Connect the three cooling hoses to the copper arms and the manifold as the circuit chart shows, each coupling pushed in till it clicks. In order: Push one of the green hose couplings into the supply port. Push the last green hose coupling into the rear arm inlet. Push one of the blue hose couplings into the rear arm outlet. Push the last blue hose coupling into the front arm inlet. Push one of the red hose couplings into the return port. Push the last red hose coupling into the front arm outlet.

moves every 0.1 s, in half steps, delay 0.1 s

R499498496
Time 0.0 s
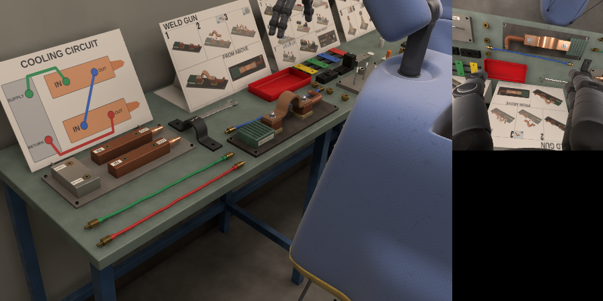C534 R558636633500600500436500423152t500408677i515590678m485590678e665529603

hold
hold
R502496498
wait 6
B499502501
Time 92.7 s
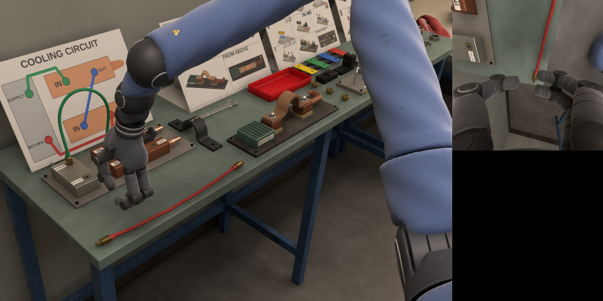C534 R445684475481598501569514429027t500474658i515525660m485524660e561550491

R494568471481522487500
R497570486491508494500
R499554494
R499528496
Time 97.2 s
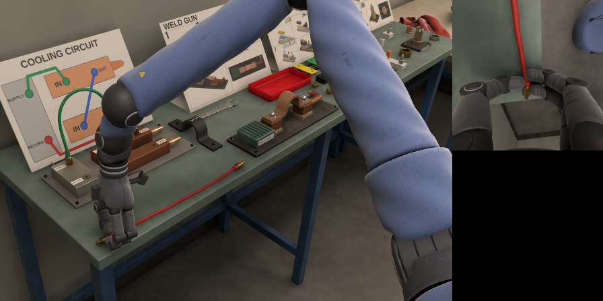C534 R442710469493599487558494419004t500484658i515506660m485515660e541564495

R497436507513496514500t500508496i500492496m500493497
R495426517527490523500
R493438526539486533500i500491495e546458485
R488460531548486540500t500511494i500489494m500491496
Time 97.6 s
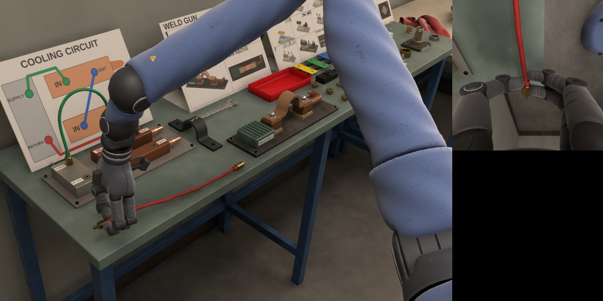C534 R441700471486599494560503420005t500483658i515507661m485515660e550558494

R484472534554486541500t500512493i500488493m500490495
R484476536558484540500t500514492i500487492m500488494
R486478535560482536500t500515491i500486491m500487494
R487476537561482531500t500517490i500485490m500486493
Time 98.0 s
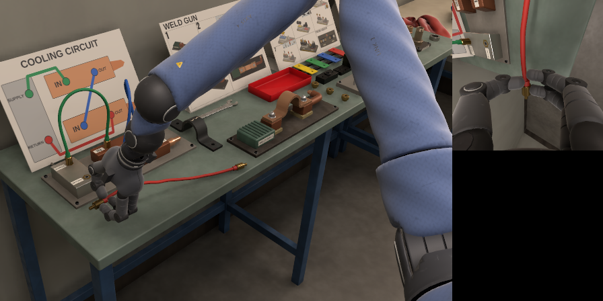C534 R437691480455584529560553440004t500483658i515507661m485514660e554551490

R485476537565480522500e459530512
R483480538568478516500e455546521
R481484540566478506500i500484491e456556525
R481484540567480498500e451542511
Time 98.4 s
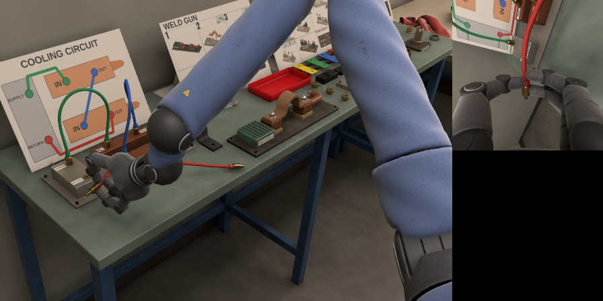C534 R433685489436556553555581481004t500484659i515507661m485514660e548554491

R483484540567480489500e457538508
R482484536568480483500i500484490m500486493e462530505
R483486538565482478500e465524500
R483488538564486474500e476522504
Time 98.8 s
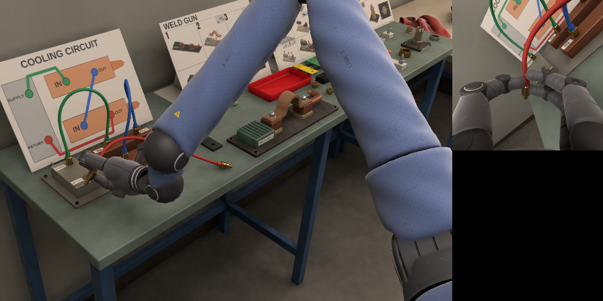C534 R428682499430532564561574529004t500484659i515506661m485514660e539561492

R482488536562488470500t500517489e478522504
R484488536562490470500e465504486
R480498534556492471500e440490464
R475512531548494473500e424488451
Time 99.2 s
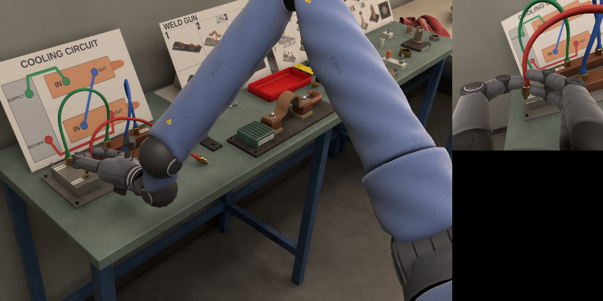C534 R424679508429517569569537562004t500484659i515506661m485514660e535565493

R474520525534496477500e426492453
R479524520521496484500e440500464
R490514510e461500477
R500502500502500498500e477498484
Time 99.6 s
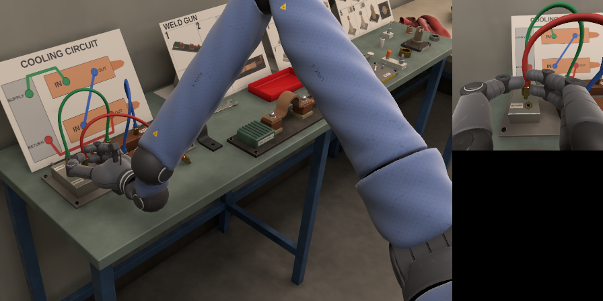C534 R418684515429510570570507571004t500484659i515506661m485514660e524564487

Re483494485
hold
hold
R502498498
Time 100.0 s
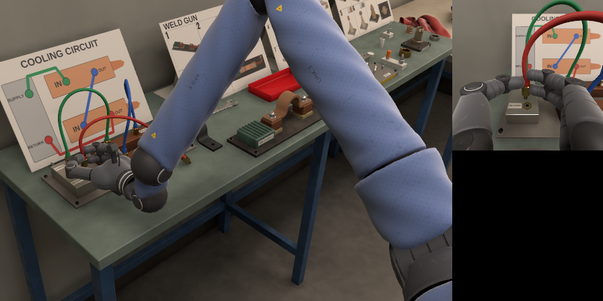C534 R418684515429510570570506571004t500484659i515506661m485514660e522564486

hold
hold
hold
hold
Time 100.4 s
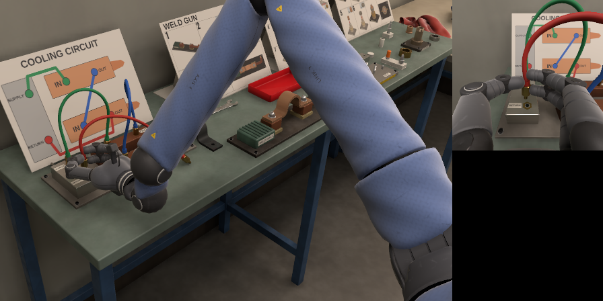C534 R418685515429510570570506571004t500484659i515506661m485514660e522565486

hold
hold
hold
R505504495502500500500e485506495
R507512495504500499500e484514499
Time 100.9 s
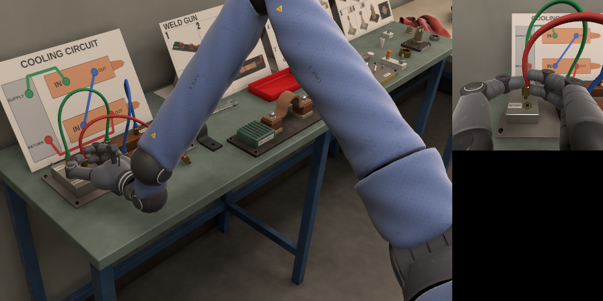C534 R418685515429510570570506571004t500484659i515506661m485514660e522565486

R507516495504500499500e484518501
R506516497504500499500e482516499
R504512497e478510494
R500508500e475502486
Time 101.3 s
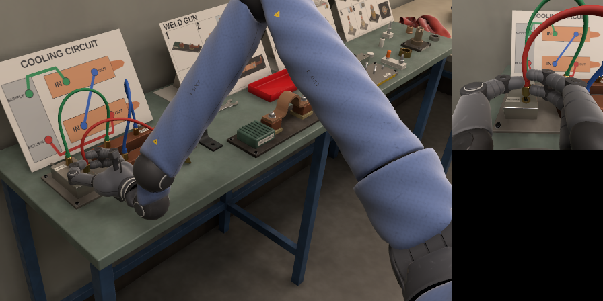C534 R419689515429509570570504571004t500484659i515506661m485514660e522569488

R498504500e474500482
R498504500e475500484
R500508498e477504488
R502508498e480506492
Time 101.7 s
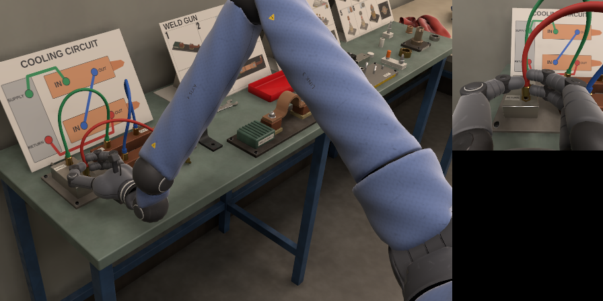C534 R418691515429508570570504571004t500484659i515506661m485514660e520570488

R504506497e482504491
Re484502491
Re486502492
R501498496e488500492
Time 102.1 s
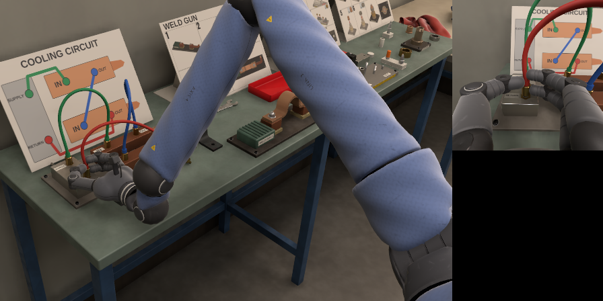C534 R418692515429508570570504571004t500484659i515506661m485514660e518571487

Re488500492
Re488500492
Re491500494
hold
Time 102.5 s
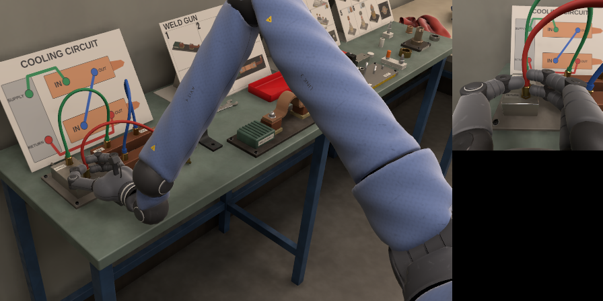C534 R418692515429509570570504571004t500484659i515506661m485514660e518571487

R502502498
R501506496
R503510495
R504512497502500500500
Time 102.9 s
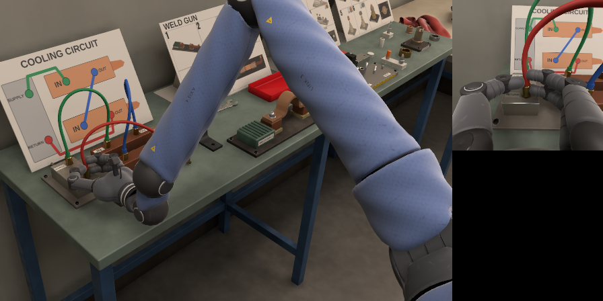C534 R418693515429508570570504571004t500484659i515506661m485514660e518571488

R502514498
R502518498502500498500
R504514497502500498500
hold
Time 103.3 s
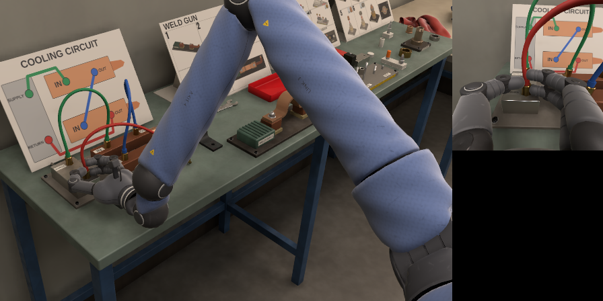C534 R418694515429508570570502571004t500484659i515506661m485514660e517573487

hold
hold
hold
R503502495
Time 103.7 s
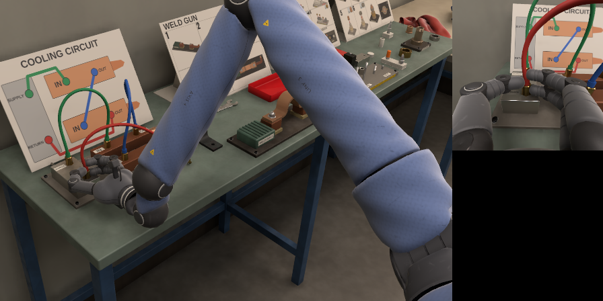C534 R418694515429508570570502571004t500484659i515506661m485514660e517573487

R501496496
Rt500511493i500492493m500491495
R503496495t500500499i500507497m500502498
Rt500492500i500516499m500509500
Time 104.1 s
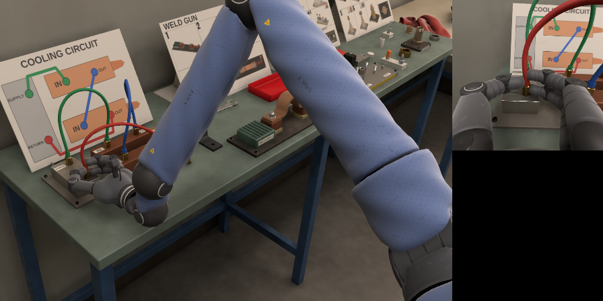C534 R418694515429508570570502571005t500483659i515508661m485514660e517572488

Rt500490500i500516498m500510500
Rt500491501i500512500m500509501
Rt500496500i500505500m500504500
Rt500499500m500501500
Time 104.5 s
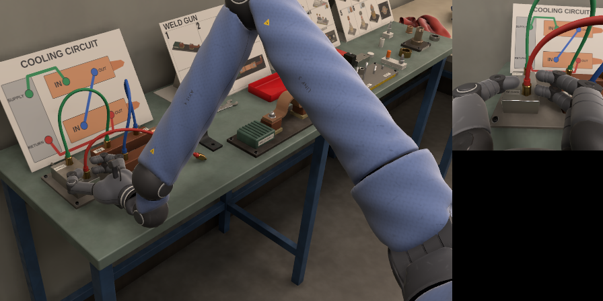C534 R418694515429508570570502571028t500474659i515524660m485524660e518573488

Rt500501500
hold
hold
hold
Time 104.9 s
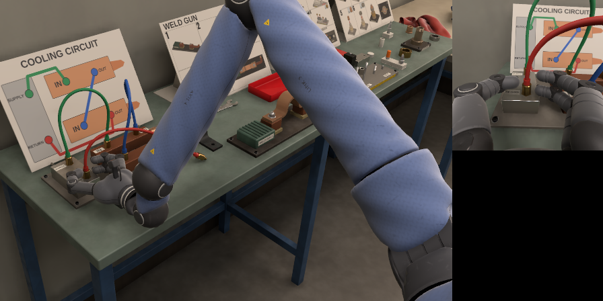C534 R418694515429508570570502571027t500474659i515524660m485525660e518573488

R517488483498498498500
R534476465495496497500e514466487
R546460453495496495500e536458495
R553450449495496495500e553454500
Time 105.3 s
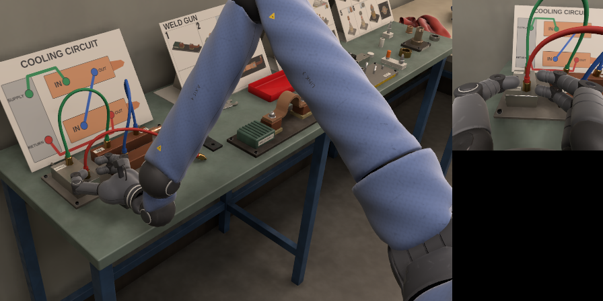C534 R423691510428511568569502573027t500474659i515524660m485525660e520569487

R561442448495494493500e551428478
R568438449494492489500
R555454467496494489500e514396422
R533476492498494488500e499424429
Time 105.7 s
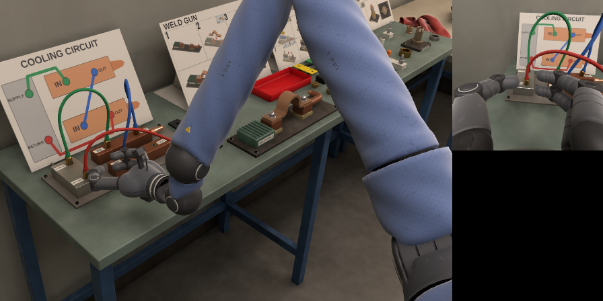C534 R436680500425519563565501576027t500474659i515524660m485525660e532552482

R522490510496494491500e498448447
R519488513498494490500e508462466
R520488510498494490500e524476487
R520488508498492490500e533484500
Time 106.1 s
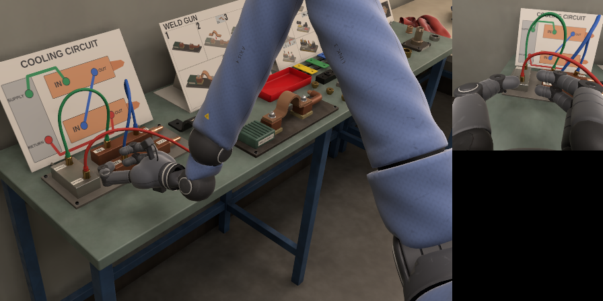C534 R441678502424525560562498579027t500475659i515524660m485525660e534539471

R520488508498492490500e543490512
R520490508498492490500e551496521
R520492510499492492500e549498521
R520492510497494493500e543494510
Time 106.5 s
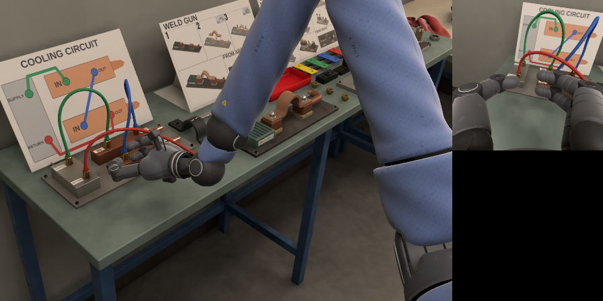C534 R445677504423531556557495582027t500475659i515524660m485525660e544535472

R533492526497486482500e562482505
R552490551495476472500e587472500
R566490569494468467500e592468493
R569492574493464465500e575474488
